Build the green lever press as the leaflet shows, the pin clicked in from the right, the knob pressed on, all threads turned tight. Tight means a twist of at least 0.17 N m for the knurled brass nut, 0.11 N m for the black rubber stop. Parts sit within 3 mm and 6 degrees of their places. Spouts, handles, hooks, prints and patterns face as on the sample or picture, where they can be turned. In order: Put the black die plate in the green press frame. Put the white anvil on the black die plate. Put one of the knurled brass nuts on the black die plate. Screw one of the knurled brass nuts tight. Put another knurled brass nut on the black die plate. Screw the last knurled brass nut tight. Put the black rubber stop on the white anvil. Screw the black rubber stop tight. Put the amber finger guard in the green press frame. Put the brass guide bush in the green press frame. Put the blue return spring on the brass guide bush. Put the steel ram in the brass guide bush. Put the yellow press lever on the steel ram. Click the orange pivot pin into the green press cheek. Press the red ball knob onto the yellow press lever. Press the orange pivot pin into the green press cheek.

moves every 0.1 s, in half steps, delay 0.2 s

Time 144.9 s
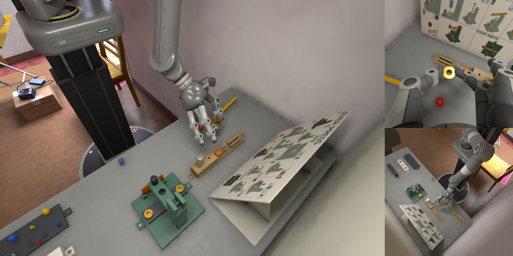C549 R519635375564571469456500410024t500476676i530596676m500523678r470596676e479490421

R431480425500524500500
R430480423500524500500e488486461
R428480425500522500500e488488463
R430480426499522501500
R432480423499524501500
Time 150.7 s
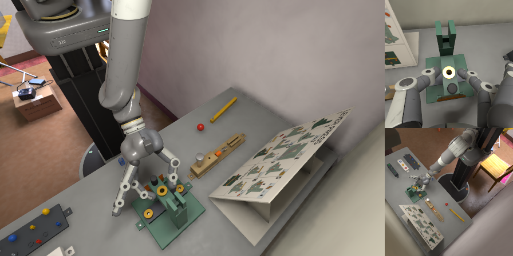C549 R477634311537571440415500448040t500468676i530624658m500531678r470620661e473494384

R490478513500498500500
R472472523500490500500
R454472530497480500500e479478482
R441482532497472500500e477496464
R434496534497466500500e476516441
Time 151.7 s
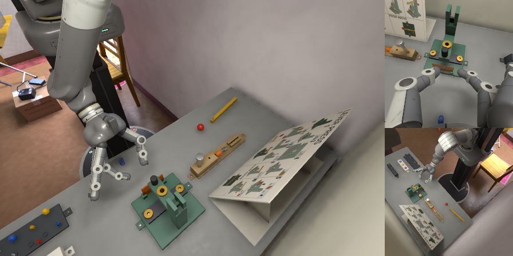C549 R453630327556569454439496421040t500467676i530625657m500531678r470623658e464495369

R417532562499474499500e445586413
R417532562499476499500e435590418
R422532561499478499500e432594429
R443542550500480497500e445590447
R468550533500484497500e467578468
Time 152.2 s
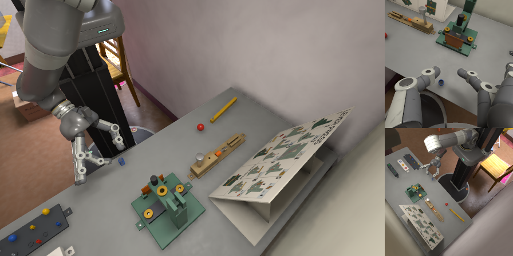C549 R431637344566568467460495409040t500467676i530625657m500531678r470623658e451516346

R493544513500492500500
R507530501
R507514498
hold
R501500499
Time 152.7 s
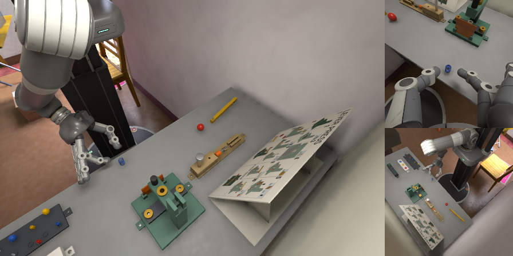C549 R426648350569567473468495405040t500467676i530625657m500531678r470623658e443533338

hold
hold
hold
R504508499
R511516497
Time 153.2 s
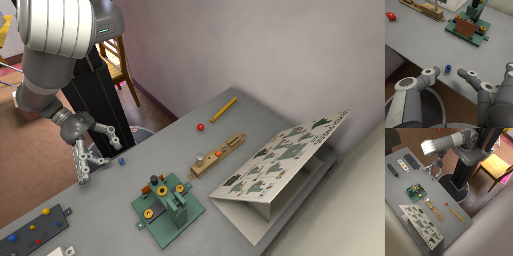C549 R426648350569567473468495405040t500467676i530625657m500531678r470623658e443533338

R520528494
R522536491e517522511
R518532493e516520510
R513522496e509512506
Re507504504
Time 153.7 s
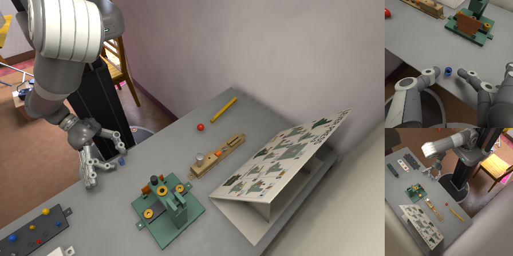C549 R431654348569567473468495405040t500467676i530625657m500531678r470623658e445536340

R501502499
hold
hold
Rt500505499m500496500r500502498
Rt500506499
Rt500505500m500495500
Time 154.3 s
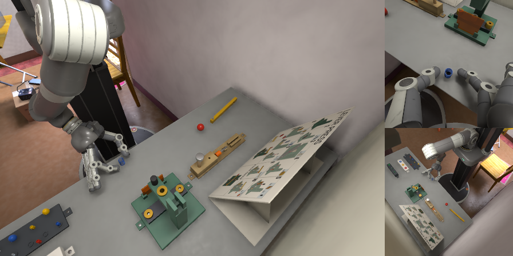C549 R432656348569567473468495405040t500468676i530625657m500530678r470623658e447538341

Rt500505500m500496500r500502498
Rt500504500m500496500
Rt500505500m500496500
Rt500505500m500496500
Rt500504500m500496500
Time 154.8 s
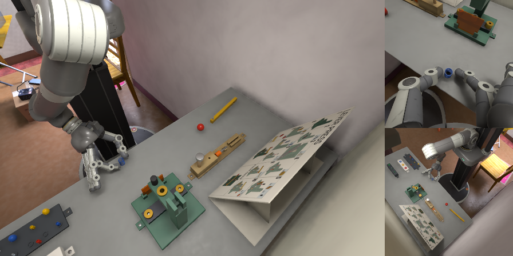C549 R432656348569567473468495405025t500475676i530625657m500524678r470622660e447538341

Rt500505500m500496500
Rt500504500m500496500
Rt500499500m500499500
Rt500502499i500498502m500495498r500501499
R500498500t500504498i500493506m500492497r500497502
R500488500i500493506m500493497r500494505
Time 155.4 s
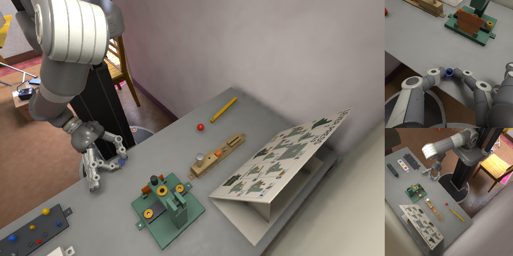C549 R432656348569567473468495405017t500479676i530625657m500520678r470622660e447538341

R501472499t500505498i500492506m500494498r500494504
R513450490500504500500i500492506r500497502
R525434477500508500500i500492506r500498501e529422525
R546432461500514500500i500492505r500501499e542406543
R561438448500518500500i500492505e548398557
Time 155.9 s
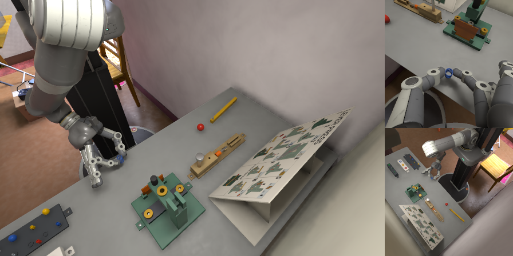C549 R435646345568567471465495406015t500480675i530612667m500518677r470609670e450526343

R567440442500522500500i500493504r500504497e545398569
R566440441500522500500i500493504e539402577
R568442441499524499500e534406583
R571444441499526499500e530412587
R571450441499530501500e524422593
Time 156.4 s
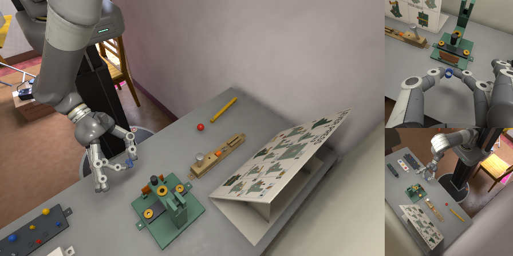C549 R450631331562567460450495414015t500480675i530602673m500518677r470606671e460504358

R571458444499534501500e523434592
R566474452499536501500e522458583
R560490461499536501500e527480573
R553508468499534501500e532504562
R546520472499532501500e535522550
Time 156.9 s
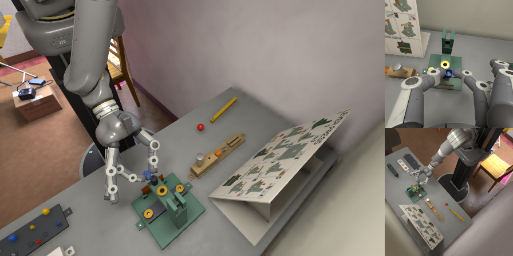C549 R469620316547567443426495433015t500480675i530601673m500518677r470606671e466485381

R527528484500520500500e530532529
R507530496e520532505
R499520499e510522496
Re506508500
hold
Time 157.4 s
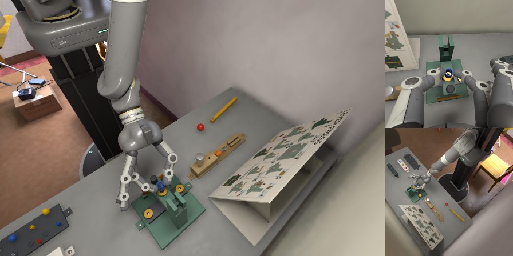C549 R476626311536567435415495448015t500480675i530601674m500518677r470606671e473490391

hold
hold
hold
hold
hold
R497502500
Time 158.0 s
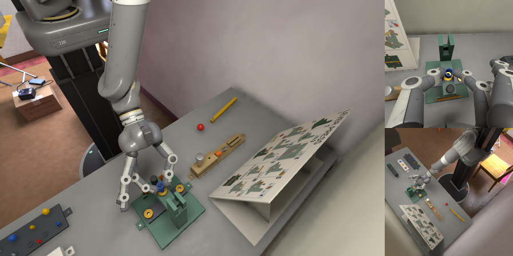C549 R477626311536567435415495447015t500480675i530601674m500518677r470606671e474490391

hold
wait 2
R501502499
R501504499
R501504499
R500504500
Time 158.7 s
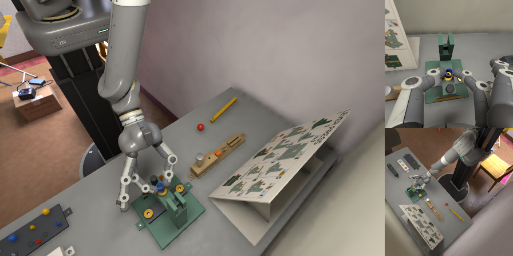C549 R476627311536567435415495447015t500480675i530601674m500518677r470606671e474491391

R500506500
R500506500
hold
R500502500
hold
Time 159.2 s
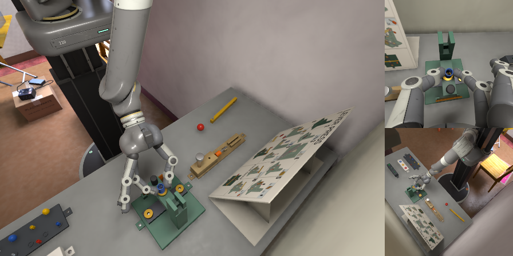C549 R477628311536567435415495447015t500480675i530601674m500518677r470606671e474492390

hold
Rt500503499m500495499r500504498
Rt500501500m500498500r500501499
Rt500499500m500501500r500499500
Rt500498500m500502500r500497502
Rt500496500m500503500r500500501
Rt500495500m500504500
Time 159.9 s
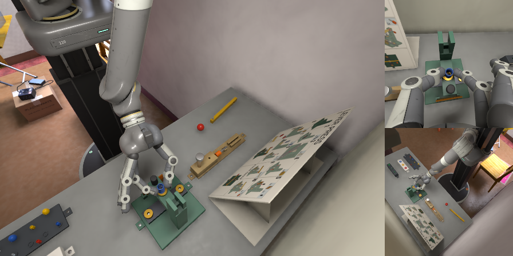C549 R477628311536567435415495447017t500480675i530601674m500520678r470606671e474492390

Rt500491500i500512493m500508500r500509494
Rt500492500i500516490m500507500r500508494
Ri500516489m500505500r500513490
Ri500513490
Ri500509493r500508494
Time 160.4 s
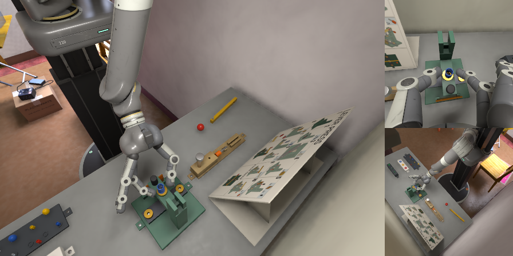C549 R477628311536567435415495447035t500470675i530615665m500528678r470612667e474492390

Rr500505496
Ri500502498r500505496
Rr500505495
Ri500501499
R499498501r500505496
